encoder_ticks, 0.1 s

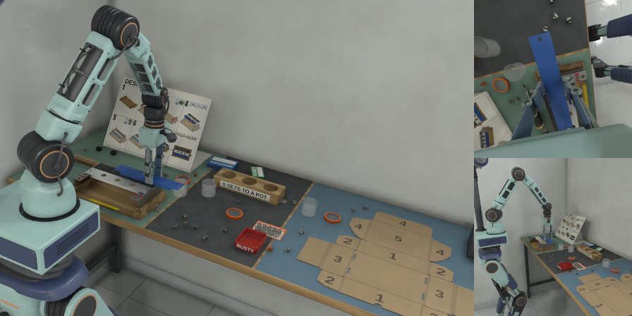R joints 24 30 23 116 -19 38 -79, 462 -41 120, 0 0 -100, -100 0 0, 43. Torso joints 426. Base. Camera -809 -839 962, 83 33 -45, 41 -91 9
2323,2389,2304,3364,1837,2478,1144,43,426,0,0,2048

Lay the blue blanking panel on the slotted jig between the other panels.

2325,2389,2305,3364,1838,2479,1141,33,426,-9,24,2048
